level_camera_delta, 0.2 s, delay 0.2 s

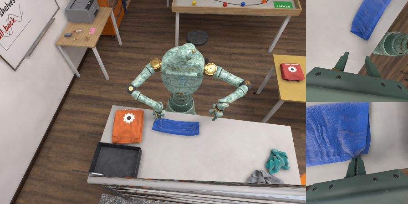R -90 1732 902, 0 100 0, -98 0 19, 4. L 376 1545 791, -24 97 -4, -17 0 99, 50. Base. Camera 1766, -8 85 53, 100 9 0

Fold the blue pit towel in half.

R495504488500500500496 L500500500 B500500500
